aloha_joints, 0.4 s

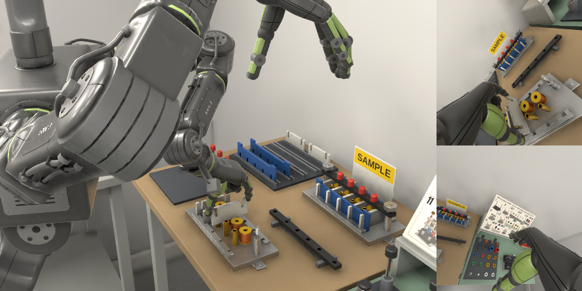R joints 132 51 -82 103 -84 101 -127, 424 -221 1334, 0 0 -100, 100 0 0, 96, tips 15 -12 123, 21 106 124, 4 106 125, -13 107 122, -28 104 102. L joints 92 12 -115 124 58 -108 131, 362 84 933, -2 26 -97, -93 -36 -7, 60, tips 15 4 125, 15 -97 125, 6 -45 64, -10 -42 58, -22 -41 52. Torso joints 466. Base. Camera 251 -884 1542, 8 90 -43, 99 -11 -3
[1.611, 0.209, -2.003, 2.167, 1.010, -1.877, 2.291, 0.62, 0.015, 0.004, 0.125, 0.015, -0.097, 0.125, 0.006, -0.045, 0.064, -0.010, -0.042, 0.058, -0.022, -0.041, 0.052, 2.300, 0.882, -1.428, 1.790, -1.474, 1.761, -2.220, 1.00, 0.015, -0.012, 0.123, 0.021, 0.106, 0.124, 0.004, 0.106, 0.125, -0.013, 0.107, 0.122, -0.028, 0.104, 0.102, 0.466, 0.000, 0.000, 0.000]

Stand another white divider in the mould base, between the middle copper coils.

[1.575, 0.200, -2.034, 2.146, 0.967, -1.864, 2.303, 0.47, 0.015, -0.003, 0.126, 0.015, -0.091, 0.127, 0.006, -0.045, 0.064, -0.010, -0.042, 0.058, -0.021, -0.040, 0.052, 2.300, 0.882, -1.428, 1.791, -1.474, 1.761, -2.219, 1.00, 0.015, -0.012, 0.123, 0.021, 0.106, 0.124, 0.004, 0.106, 0.125, -0.013, 0.107, 0.122, -0.028, 0.104, 0.102, 0.466, 0.000, 0.000, 0.000]
